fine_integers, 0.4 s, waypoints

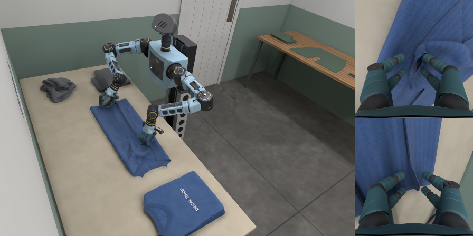R 480 -61 42, 56 1 -83, 83 1 56, 33, tips 19 -25 131, 19 24 131, -19 24 131, -19 -24 131. L 371 387 40, 12 0 -99, 87 49 11, 33, tips 19 25 131, 19 -25 131, -19 -25 131, -19 25 131. Base. Camera 910 1333 1148, -48 -60 -64, -84 54 12
48024,-6082,4203,18701,19023,5861,3257,1885,-2454,13130,1857,2423,13138,-1857,2434,13144,-1857,-2439,13127,37129,38675,3978,15420,26207,976,3342,1856,2484,13128,1857,-2478,13113,-1857,-2481,13119,-1857,2464,13117,0,0,0

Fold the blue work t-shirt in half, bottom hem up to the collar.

44475,-6150,4734,19761,20864,3618,3596,1885,-2572,13129,1857,2610,13138,-1857,2590,13144,-1857,-2610,13128,34907,37415,4389,16043,26995,76,3508,1856,2495,13125,1857,-2544,13112,-1857,-2548,13118,-1857,2530,13117,-8,-2,0
